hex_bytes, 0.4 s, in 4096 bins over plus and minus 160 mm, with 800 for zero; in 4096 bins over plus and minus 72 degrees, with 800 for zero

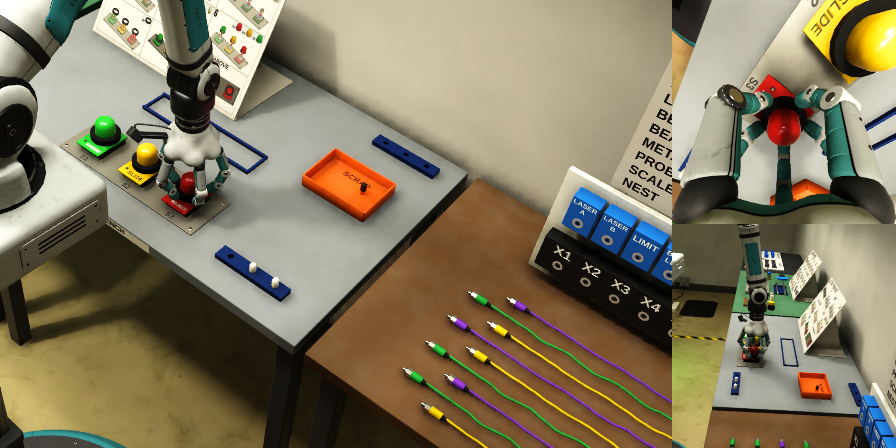R -113 1172 1186, 0 100 0, 76 0 65, 53, tips 0 -35 147, 32 -11 146, 21 28 147, -20 28 147, -33 -10 147. Base. Camera 1214, 10 72 69, 99 -13 0

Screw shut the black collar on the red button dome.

8047FD8037F9800D0EC1A800800800800800800800800800800800800800800800800800800
